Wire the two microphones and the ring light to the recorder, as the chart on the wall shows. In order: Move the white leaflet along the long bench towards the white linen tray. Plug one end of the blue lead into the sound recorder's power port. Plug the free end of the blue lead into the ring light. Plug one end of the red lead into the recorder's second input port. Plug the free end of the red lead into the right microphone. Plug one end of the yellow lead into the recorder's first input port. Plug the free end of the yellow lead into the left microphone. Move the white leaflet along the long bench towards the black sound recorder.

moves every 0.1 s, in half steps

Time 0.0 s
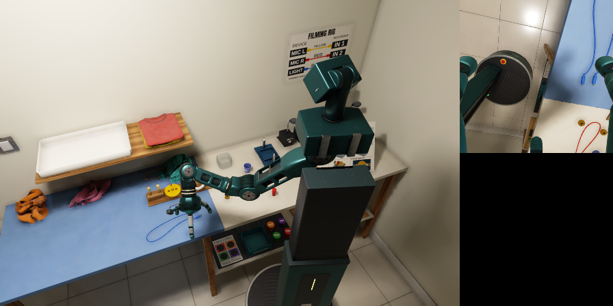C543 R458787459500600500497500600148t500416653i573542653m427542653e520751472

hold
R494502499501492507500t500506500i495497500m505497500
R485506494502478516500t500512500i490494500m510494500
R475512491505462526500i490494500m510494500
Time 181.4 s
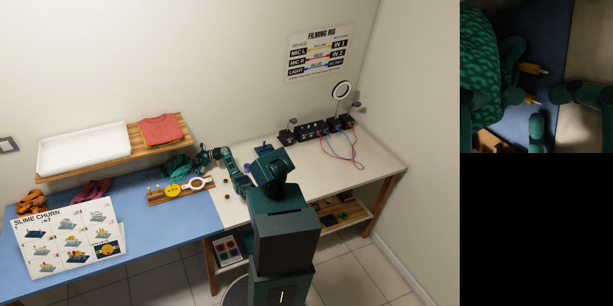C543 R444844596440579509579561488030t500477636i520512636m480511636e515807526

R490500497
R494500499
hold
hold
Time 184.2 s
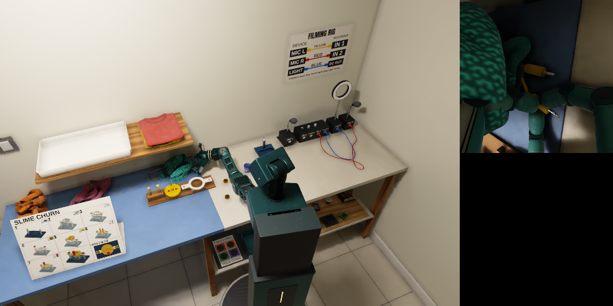C543 R444843596440579509579561488008t500494634i514508636m487508636e514807526

R546454510500502500500
R546438507
R497502500500500500500
hold
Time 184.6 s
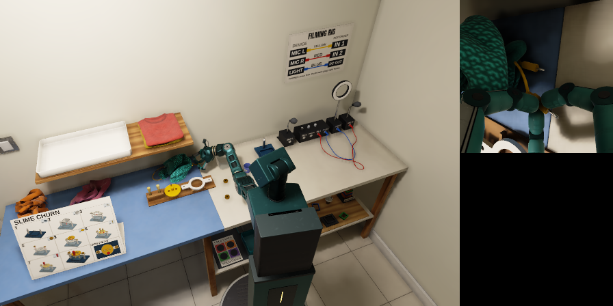C543 R447840596440579509578561488008t500494634i513508636m487508636e517808526

hold
hold
hold
hold
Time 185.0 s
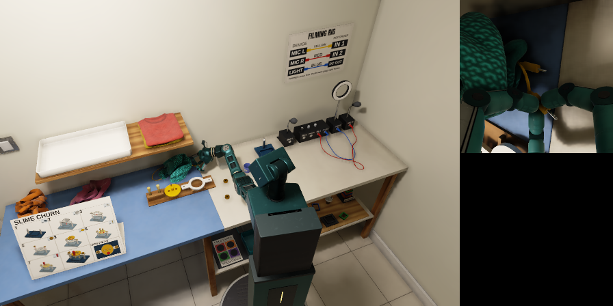C543 R447839597440579510578561488008t500494634i513508636m487508636e516808526

R514480502
R531458504500502500500
R548448503500504500500
R561450500500504500500
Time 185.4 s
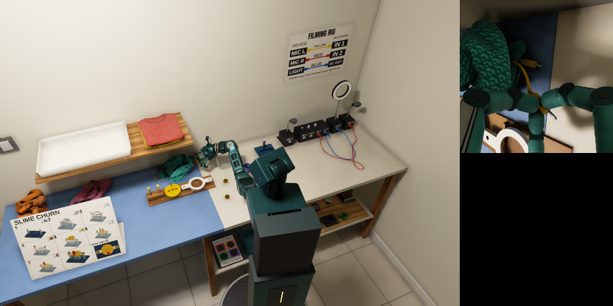C543 R453832597440579511578561487008t500494634i513508636m487508636e519810526

R574462498500506500500
R578478492498508501500
R573488489498508501500
R561494490500506500500
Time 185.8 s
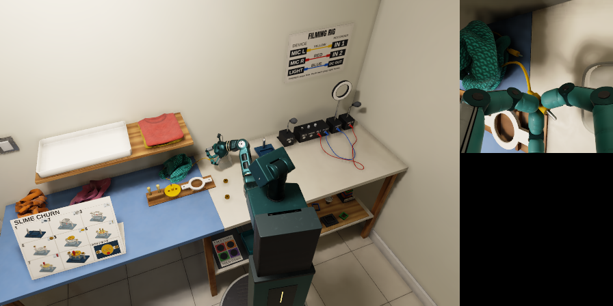C543 R471826596440579515577561482008t500494634i513508636m487508636e528816524

R533498494
hold
hold
R498500501
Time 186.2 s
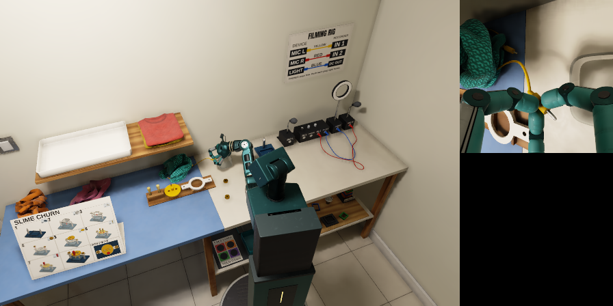C543 R474826595441579515577561481008t500494634i513508636m487508636e530818524

hold
hold
hold
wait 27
R515484496500502500500
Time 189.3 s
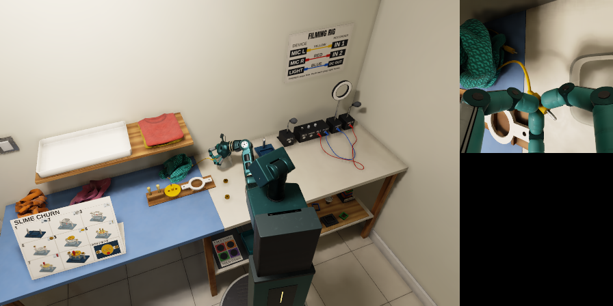C543 R474826595441579515577561481008t500494634i513508636m487508636e530818524

R533468490500506500500
R550450483500510500500
R564440478500510500500
R573438476500510500500
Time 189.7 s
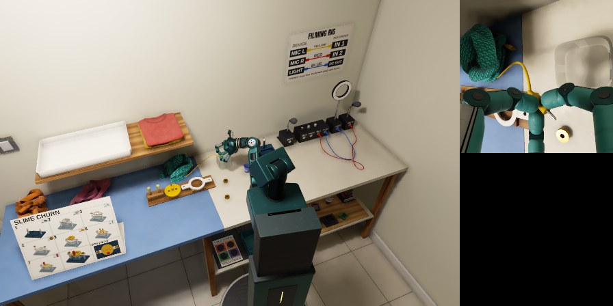C543 R486814591442579519575561476008t500494634i513508636m487508636e535819523

R577442475497510500500
R580450476497510500500
R584454475500510500500
R587458475500510500500
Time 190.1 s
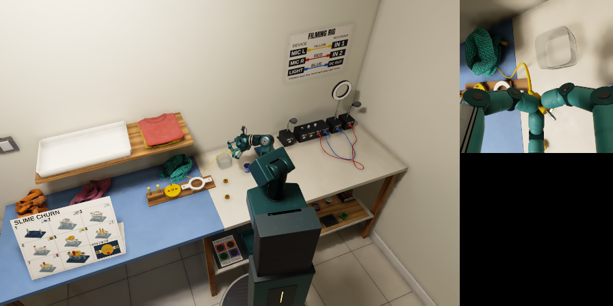C543 R505803586444579524573561470008t500494634i513508636m487508636e545818524

R587462475500508500500
R588468477500508500500
R590472475497508500500
R591480474497508500500
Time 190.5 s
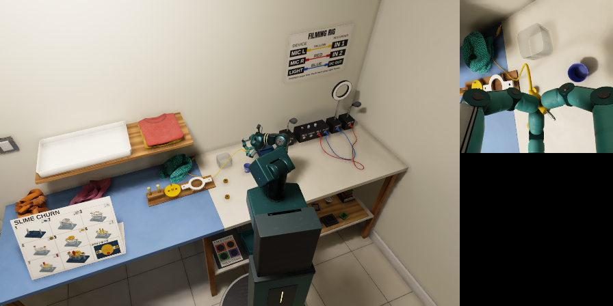C543 R525796581445579527571561465008t500494634i513508636m487508636e557816523

R593488473500506500500
R593502470500506500500
R591514470500506500500
R587526468499506498500
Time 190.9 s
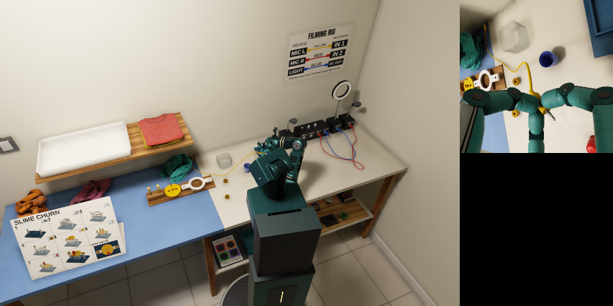C543 R543797575446579530569561462008t500494634i513508636m487508636e570817518

R584536467499506498500
R582542469500504500500
R582548472500504500500
R582550472499504498500
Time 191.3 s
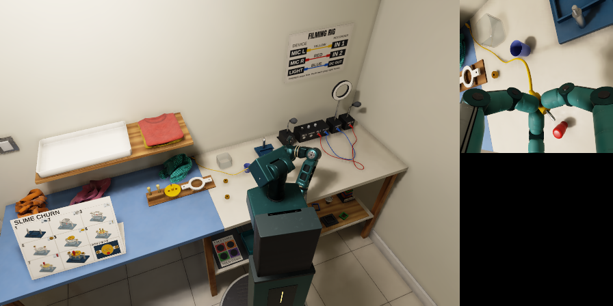C543 R564807567448579532567561459008t500494634i513508636m487508636e579823508

R578552470499504498500
R575556469500506500500
R572560469498506501500
R568564470499506498500
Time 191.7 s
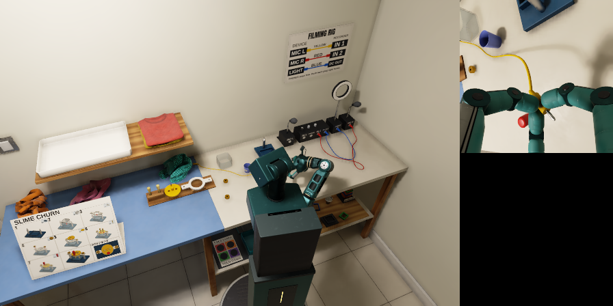C543 R580820561449579534565561456008t500494634i513508636m487508636e585827499

R563568474499506498500
R562572485
R560572499
R553566509
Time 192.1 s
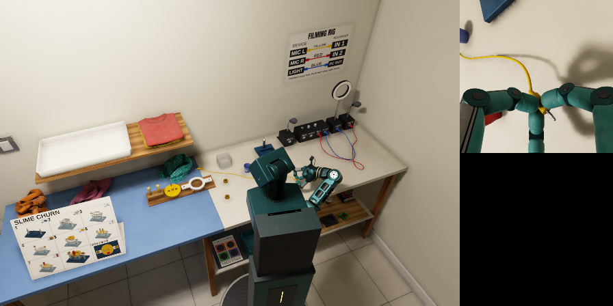C543 R594836558450579535564561454008t500494634i513508636m487508636e587829492

R544556517499496498500
R531540527500490497500
R520526535502488499500
R509514534499490498500
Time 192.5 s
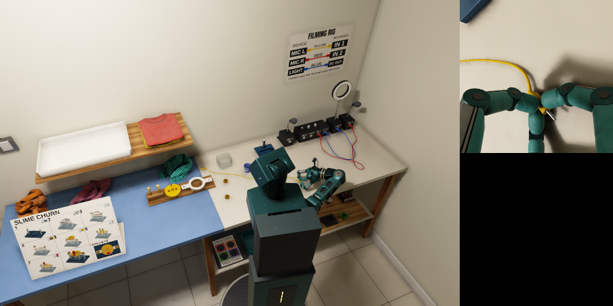C543 R600844564447579531567562459008t500494634i513508636m487508636e592823497

R502506529499494498500
R501500517t500496500i499499498m502499498
Rt500490502i502501500m498501500
Rt500486502i505503500m495503500
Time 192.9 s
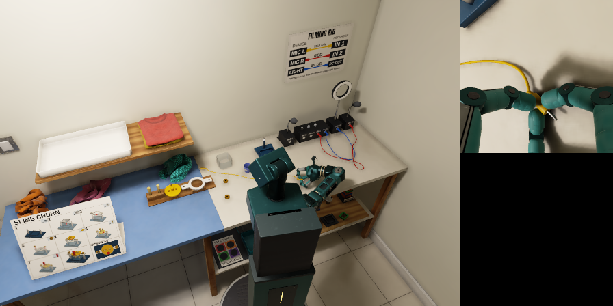C543 R600844567447579530569561460013t500488635i514508635m486508636e593818500

Ri505503501m494503501
hold
Rm498501500
Rt500499500
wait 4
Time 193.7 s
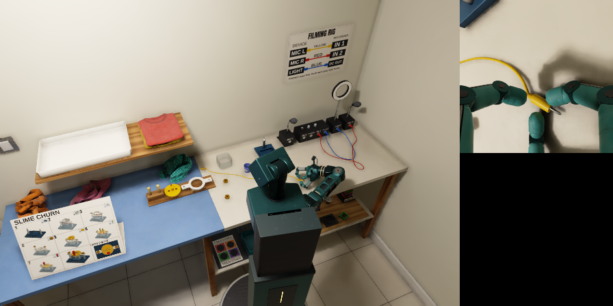C543 R600844567447579530569561460026t500479636i518511636m482511636e593818500

R500496500
R500482500e501482502
R500466500e500464500
R500454500e500454500
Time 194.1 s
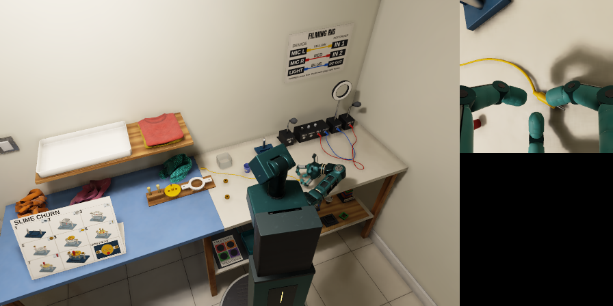C543 R600840568447579530569561460026t500479636i518511636m482511636e593814500

R499452498e500456500
R500452500e501456502
R500462500e500458500
R498476501e500468500
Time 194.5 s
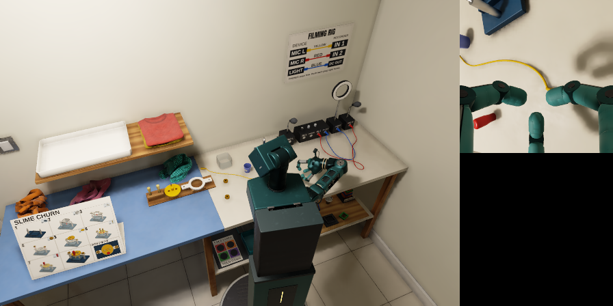C543 R600830567447579530569561460026t500479636i518511636m482511636e593804500

hold
hold
hold
hold
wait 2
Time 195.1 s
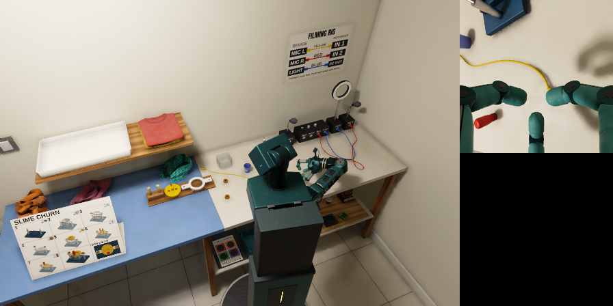C543 R600829568447579530569561460026t500479636i518511636m482511636e593803500

R498500501500498500500
B500500499
B500500498
R497500500 B500500497
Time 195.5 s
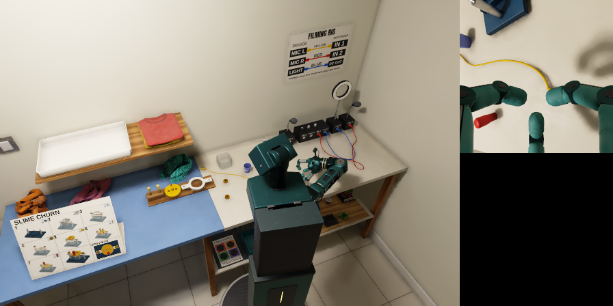C543 R600829568447579530569561461026t500479636i518511636m482511636e593802500

B500500496
R496500501 B500500495
R494500502 B500500494
R492500503500498500500 B500500494
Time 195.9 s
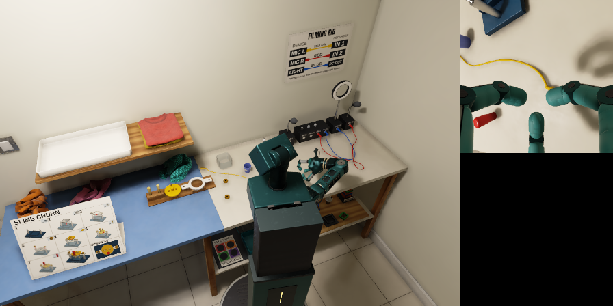C543 R601829567447579531568561460026t500479636i518511636m482511636e594803500

R491498505 B500500494
R489498506500498500500 B500500493
R488500504500496500500 B500500492
R487500505 B500500492
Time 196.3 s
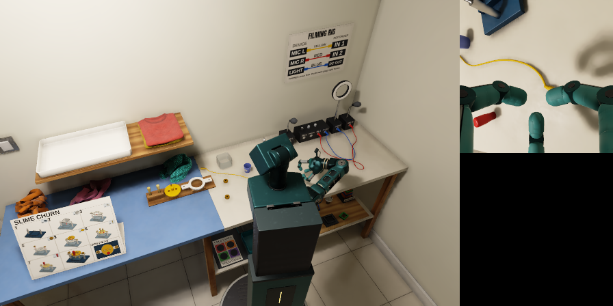C543 R601829567447579530568561460026t500479636i518511636m482511636e594803499

R485500507500498500500 B500500492
R485500507500496500500 B500500491
R485500507 B500500490
R485500507500496500500 B500500489
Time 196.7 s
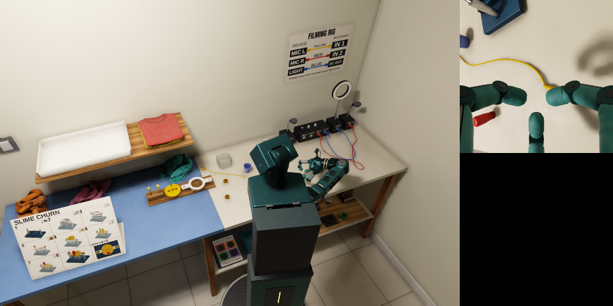C543 R602829567448579531568561459026t500479636i518511636m482511636e595804499

R483500508 B500500488
R482498509500496500500 B500500488
R479500509500496500500 B500500487
R477500510500494500500 B500500487
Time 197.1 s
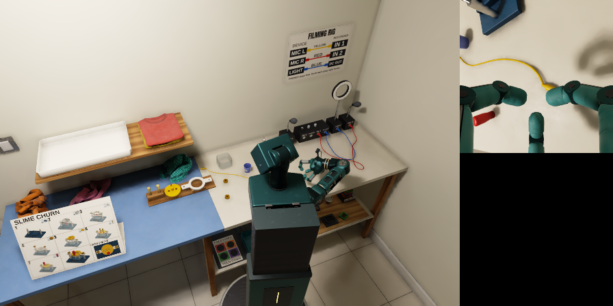C543 R603829566448579531568561459026t500479636i518511636m482511636e595804499

R477500510 B500500486
R476500511500496500500 B500500486
R475500510500494500500 B500500485
R473498511501494502500 B500500484
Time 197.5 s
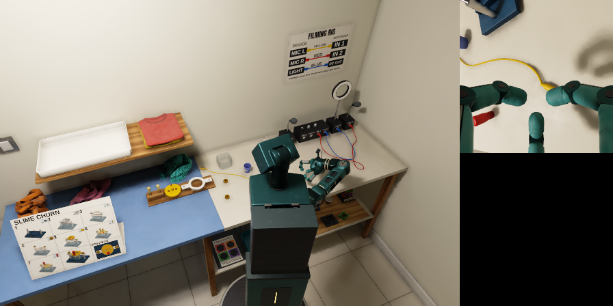C543 R603829566448580531568561459026t500479636i518511636m482511636e596805498

R474500513501494502500 B500500484
R473500514500494500500 B500500484
R470500513500494500500 B500500483
R470500513500494500500 B500500482
